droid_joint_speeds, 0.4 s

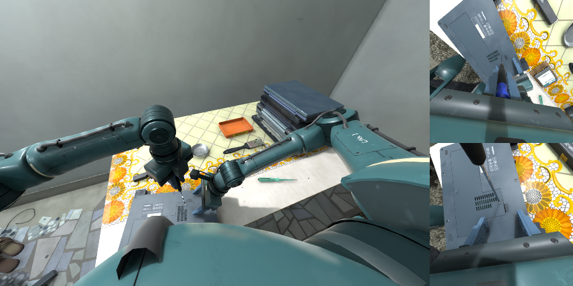R joints 71 43 -113 119 47 -33 17, 342 -41 39, 15 56 -82, 97 -25 1, 66. L joints 77 16 -81 110 81 -99 127, 353 -2 190, -1 0 -100, 57 -82 0, 17. Torso joints 383. Base. Head -20 45. Camera 105 -28 573, 67 -24 -71, -34 -94 0

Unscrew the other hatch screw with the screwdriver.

[0.00, 0.00, 0.00, 0.01, 0.00, 0.00, 0.00, 0.40, 0.01, -0.01, 0.03, 0.00, 0.02, -0.03, 0.41, 1.00, -0.001, 0.000, 0.000, 0.000, 0.00, 0.00]
